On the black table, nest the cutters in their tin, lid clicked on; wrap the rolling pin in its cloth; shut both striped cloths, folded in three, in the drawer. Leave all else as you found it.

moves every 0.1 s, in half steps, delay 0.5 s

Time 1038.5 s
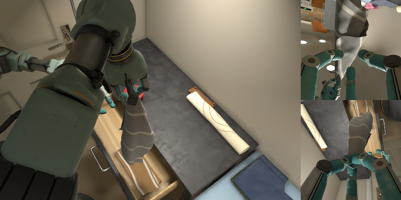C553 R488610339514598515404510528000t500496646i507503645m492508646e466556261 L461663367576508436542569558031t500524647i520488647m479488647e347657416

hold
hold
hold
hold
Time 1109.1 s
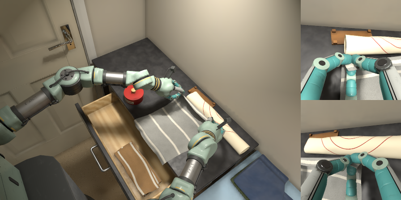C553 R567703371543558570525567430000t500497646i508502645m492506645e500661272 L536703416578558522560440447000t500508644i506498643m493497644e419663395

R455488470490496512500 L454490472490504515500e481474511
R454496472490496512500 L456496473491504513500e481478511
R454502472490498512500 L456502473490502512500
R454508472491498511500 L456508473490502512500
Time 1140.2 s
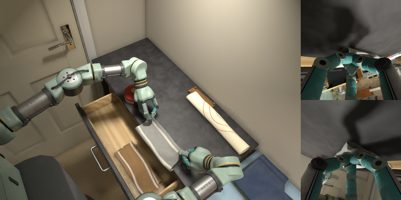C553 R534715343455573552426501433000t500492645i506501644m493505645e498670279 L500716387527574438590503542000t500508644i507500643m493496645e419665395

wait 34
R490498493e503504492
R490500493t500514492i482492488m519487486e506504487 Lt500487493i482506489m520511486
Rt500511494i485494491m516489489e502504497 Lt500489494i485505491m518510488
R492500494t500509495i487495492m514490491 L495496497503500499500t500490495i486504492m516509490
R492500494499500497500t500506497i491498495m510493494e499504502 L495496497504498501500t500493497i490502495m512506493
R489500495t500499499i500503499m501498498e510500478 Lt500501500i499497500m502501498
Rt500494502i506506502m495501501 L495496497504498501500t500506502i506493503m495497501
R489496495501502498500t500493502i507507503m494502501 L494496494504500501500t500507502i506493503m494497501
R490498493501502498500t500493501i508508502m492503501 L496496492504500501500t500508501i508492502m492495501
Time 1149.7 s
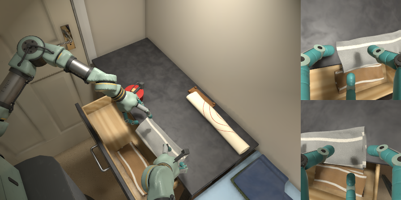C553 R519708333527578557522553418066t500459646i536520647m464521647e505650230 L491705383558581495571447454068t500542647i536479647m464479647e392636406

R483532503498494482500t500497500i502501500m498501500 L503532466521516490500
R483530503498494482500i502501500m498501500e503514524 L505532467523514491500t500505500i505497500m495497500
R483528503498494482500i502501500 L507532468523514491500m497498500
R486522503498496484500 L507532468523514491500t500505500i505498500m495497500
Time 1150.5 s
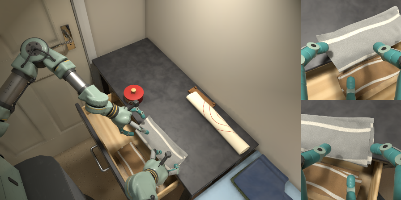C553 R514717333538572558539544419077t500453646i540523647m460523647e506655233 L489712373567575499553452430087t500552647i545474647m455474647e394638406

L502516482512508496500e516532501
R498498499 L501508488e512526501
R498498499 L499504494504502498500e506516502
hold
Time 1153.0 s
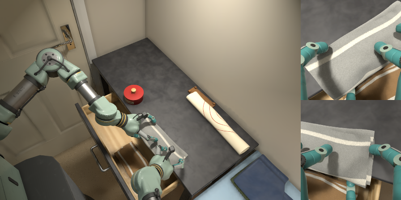C553 R520720339542569559544541420072t500455646i538522647m462522647e506657238 L500720371572569505540464416084t500552646i543475647m458476646e405647403

R495490497t500504499i494496499m506497499 L492490497t500497500i497502500m503501500
R495490497t500503500i497498500m503498500 L492490497t500495500i495503500m505503500
R495490497t500506499i493496499m507496499 L492490497t500488499i488507498m513507498e499490497
Rt500501500i499500500m501499500 L491490499t500495500i497502500m504502500
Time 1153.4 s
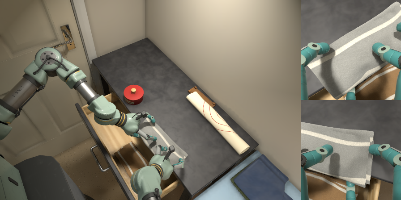C553 R520719339542569559544541420071t500457647i538522647m462522647e506656238 L499719372573569505540464416084t500550647i543475647m457475647e404647404

R495492497 L491490499t500498500i497501500m502501500
R495492497t500500501i500499500m500499500 L491490499t500501500i501499501m499499501
R496490495t500504499i495497499m505497499 L493490500t500496499i495503499m505503499
R498490496t500503500i498499500m502499500 L493490500t500497500i498501500m502501500
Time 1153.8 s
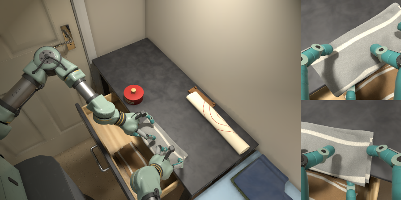C553 R520718339542569559544541420063t500460646i534520647m466520647e506656238 L498718371573569505540464416071t500545647i537479647m463479646e403646404

R498490496t500504499i495497499m505498499 L493490500t500499500i500500501m500500501
R497490498t500509498i489494497m511494497 L494490498t500495500i494504499m506504499
R495490497t500501500i499499500m501499500 L494490498t500498500i498501500m502501500
R495490497t500506499i494496498m507496498 L494490498t500496500i497502500m503502500
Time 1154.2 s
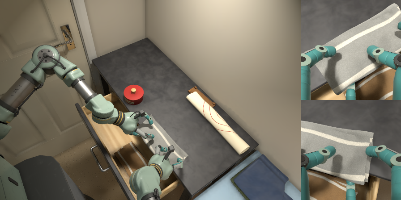C553 R519717338542569559544541420059t500462647i532519646m468518646e506655237 L497717371573569505540464416061t500540646i532481646m468481646e402644404

R498490496t500499501i503502502m497502502e498490503 L494490498t500496501
Rt500502500i497498500m503498500 L493490500i497502500m503502500
R500492500t500500501i501501502m498501502 Lt500496500
R502496501t500502500i497498500m503498500 Lt500495498i494503498m506503498
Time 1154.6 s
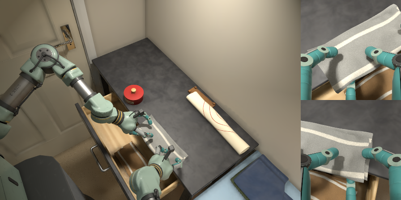C553 R519716338542569559544541420047t500467645i526515645m474515645e506655237 L497716372573569505540464416055t500537646i530483647m470483647e402643404

R505498503t500509498i489494496m511494496 L497498501t500489496i487508495m513508495
R508500503t500503501i497498501m503498501 L499500502t500496501i497502501m503502501
R507502504t500502501 L498500503t500499502i500500502m500500502
R505502503t500501502i501501503m499501503 L498502503t500502501i502499502m498499502
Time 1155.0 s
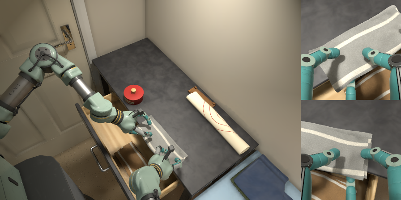C553 R519715338542569559544541420041t500470646i524514645m476514645e506653237 L496714371573569505540464416045t500531647i526485646m474485646e401642404

R502502501t500502500i500501500m500501500 L496502502t500492497i491505496m510505496
R500502500t500505498i493496497m507496497 Lt500495500i497502500m503502500
R499502497t500503500i497498500m503498500 L496502499t500498501
R498502496t500503500i496498499m504498499 L494502498t500499502i500500503m500500503
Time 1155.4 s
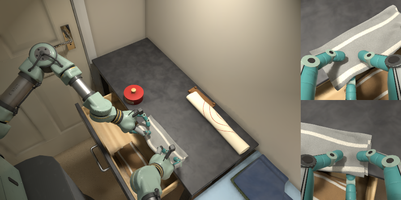C553 R520715338542569559544541420029t500475646i518511645m481511645e506653237 L496714372573569505540464416028t500524646i519489645m481489645e401642404

R496502495t500508498i491495496m509495496 L493502500t500499500i500500501m500500501
Rt500504501i497498501m503498501 L493502500t500493497i492504496m508504496
R495500497t500503501 L493500500t500497500i498501500m502501500
R495500497t500502502i501500503m500500503 L494502498t500495498i493504497m507504497
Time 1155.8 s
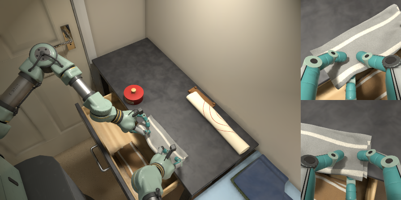C553 R521716338542569559544541420025t500478645i517510645m483510645e506653237 L496715372573569505540464416020t500519645i515491645m485491645e400643405

R493502496t500502499i499499499m502499499 L494500498t500501502i501499502m499499502
Rt500510495i488493493m512493493 L494502498t500498501i499501501m501501501
Rt500516492i480488487m520488487 Li500500502
Rt500516491i480488486m520488486 Lt500496498i495503497m505503497
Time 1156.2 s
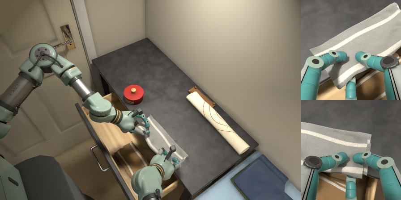C553 R521716338542569559544541420013t500484646i511507645m488507645e506654237 L495716372573569505540464416014t500516645i513493645m487493645e400643405

Ri481490487 Lt500489494i485509491m515508491
Lt500483490i479512485m522512485
Li480510487
R498498496t500515491m520490486 Lt500486492
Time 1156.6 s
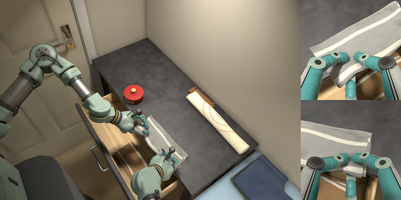C553 R520717338542569559544541420004t500489644i508504644m491505644e506654237 L494716372572569505540464416012t500514646i512493646m488493646e400644405

hold
hold
hold
hold
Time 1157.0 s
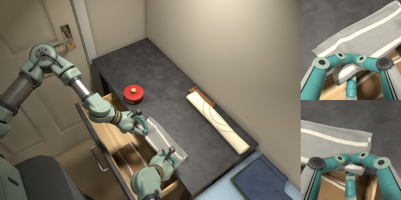C553 R520717338542569559544541420003t500490645i508503644m492504644e506654237 L494716372573569505540464416001t500509644i506501642m490496644e400644405

hold
R495496497499500502500 L492496497
R490496493498498503500 L487496494501500503500
R482494488497496505500 L479494488500500507500
R473492482494494506500 L472494481501500510500m522511486
R466492475493494507500i480491487 L465492477501500513500
R461492472492492509500 L460492474501498513500e504464483
R459492471491492511500 L458492472502498516500
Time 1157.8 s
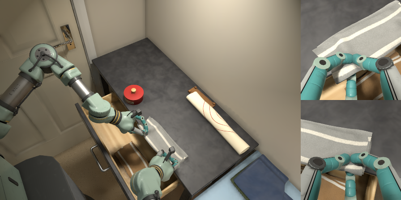C553 R520717337541570559544541420003t500490645i508503644m492504644e506655236 L494716372572569505540464416001t500509644i506501643m490496644e400644405

R457492471491492511500 L457492471502498516500
R456490473489492509500 L456492473502500516500
R454492475489492509500 L453492476502500516500
R454490479486490507500e493470503 L453490481499500516500
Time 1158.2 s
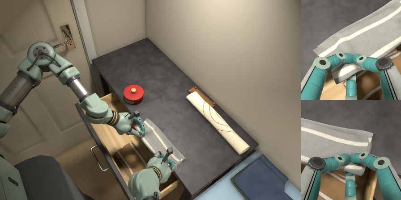C553 R516716335537573558545540420003t500490645i508503644m492504644e506653235 L490716370569572505542466416001t500510644i506501643m491496645e399641405

R452490485485490504500i481491487e494470513 L452488485499500516500
R451488491483490503500e493462522 L452488490499500516500
R451488499484492502500 L451488499499500516500
R452490511487492501500 L451490513500500514500
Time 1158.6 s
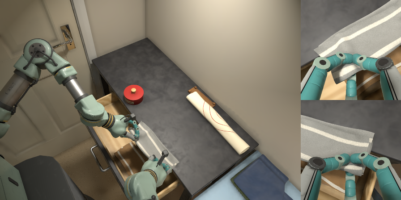C553 R510716331532577556546539420003t500490645i508503644m491503644e505650232 L485715366564577506545469416001t500510644i506501643m491496645e400635402

R451492527488494499500 L452492528499500512500e458498520
R451494545491494499500 L451496545e446516534
R451496556 L453498557e433532547
R451496563495496497500 L451498566501500503500e426538550
